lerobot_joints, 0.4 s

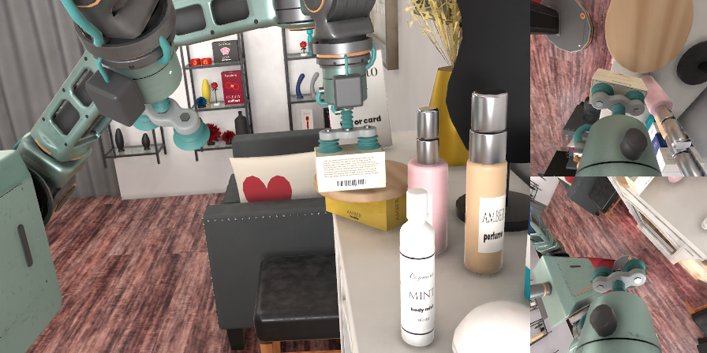R joints 154 37 64 87 60 -73 106, 457 -165 230, -4 62 -78, 87 -36 -33, 40. L joints 139 -10 13 46 -38 -90 -32, 616 39 135, 1 -3 -100, 100 7 1, 0. Torso joints 767. Camera 607 -636 347, -14 93 -34, 99 11 -10
{"right_j1.pos": 153.6, "right_j2.pos": 37.2, "right_j3.pos": 63.7, "right_j4.pos": 87.3, "right_j5.pos": 60.2, "right_j6.pos": -73.1, "right_j7.pos": 106.1, "right_grip.pos": 100, "left_j1.pos": 138.7, "left_j2.pos": -9.9, "left_j3.pos": 13.3, "left_j4.pos": 46.4, "left_j5.pos": -37.6, "left_j6.pos": -90.4, "left_j7.pos": -31.8, "left_grip.pos": 0, "t1.pos": 767.4}

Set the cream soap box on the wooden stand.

{"right_j1.pos": 153.6, "right_j2.pos": 37.3, "right_j3.pos": 63.7, "right_j4.pos": 87.4, "right_j5.pos": 60.2, "right_j6.pos": -73.0, "right_j7.pos": 106.0, "right_grip.pos": 100, "left_j1.pos": 137.0, "left_j2.pos": -4.0, "left_j3.pos": 7.8, "left_j4.pos": 45.0, "left_j5.pos": -43.4, "left_j6.pos": -93.0, "left_j7.pos": -34.2, "left_grip.pos": 0, "t1.pos": 767.9}
